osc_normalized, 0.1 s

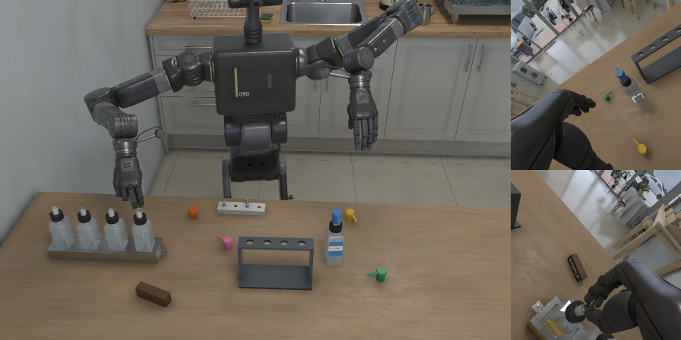R 526 -374 1075, 4 -1 -100, 99 13 4, 3, tips 15 36 124, 24 53 126, 6 54 125, -10 42 61, -21 40 55. L 407 276 1187, 0 0 -100, -100 0 0, 96, tips 15 12 123, 21 -106 124, 4 -106 125, -13 -107 122, -28 -104 102. Base. Camera 1732 -91 2014, -82 4 -57, 6 100 -2

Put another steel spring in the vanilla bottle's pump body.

[0.004, 0.000, -0.035, 0.008, 0.001, 0.000, 1.00, 0.000, 0.000, 0.000, 0.000, 0.000, 0.000, 0.000, 0.000, 0.000, 0.000, 0.000, 0.000, 0.000, 0.000, 0.000, 0.000, 0.000, 0.000, 0.000, 0.000, 0.000, -1.00, 0.000, 0.000, 0.000, 0.000, 0.000, 0.000, 0.000, 0.000, 0.000, 0.000, 0.000, 0.000, 0.000, 0.000, 0.000, 0.000, 0.000, 0.000]
